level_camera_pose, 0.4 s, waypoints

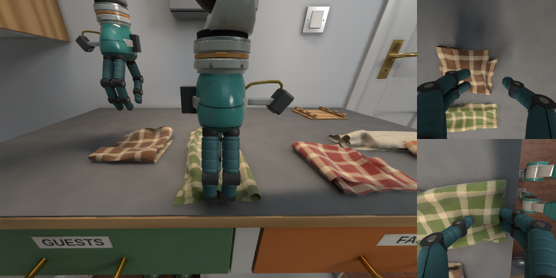R 13 150 182, -1 100 -1, 0 -1 -100, 42, tips 0 -30 146, 12 29 147, -12 29 147. L -188 67 369, 0 100 1, 3 -1 100, 51, tips 0 35 146, 12 -34 147, -12 -34 146. Base. Head 0 25. Camera 345, 0 42 91, 100 0 0
R503537296499600499500499400042t500500500i500500500m500500500 L453517342500600501503499600051t500500500i500500500m500500500 B500500500 E500500

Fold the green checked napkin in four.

R503538296499600499500499400023t500513497i500490498m500491498 L453517342500600501503499600052
